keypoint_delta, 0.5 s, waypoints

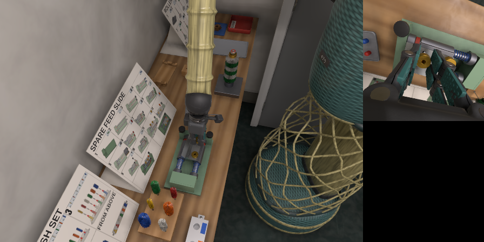R 18 904 556, 0 100 1, -26 1 -97, 22. Base. Camera 1021, -4 82 58, 100 5 0

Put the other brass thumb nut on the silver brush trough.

R500513501496500477507499520 B500500500
